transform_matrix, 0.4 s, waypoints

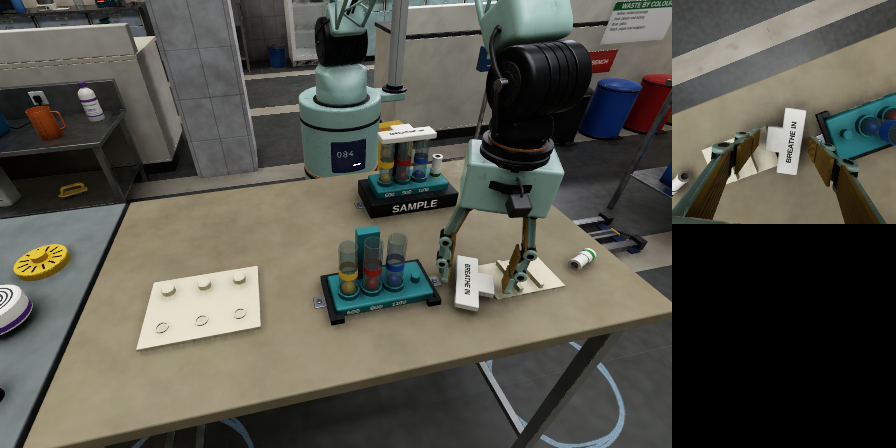R 843 65 898, 0 1 -100, -48 -87 -1, 93. Base. Camera 1230 -269 1369, -77 15 -61, 21 98 -2
matrix: 0.875 -0.485 0.002 0.843 -0.485 -0.875 0.010 0.065 -0.003 -0.009 -1.000 0.898; gripper: 0.093
base: 0.000 0.000 0.000

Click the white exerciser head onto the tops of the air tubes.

matrix: 0.875 -0.484 0.005 0.843 -0.485 -0.875 0.010 0.065 0.000 -0.011 -1.000 0.895; gripper: 0.057
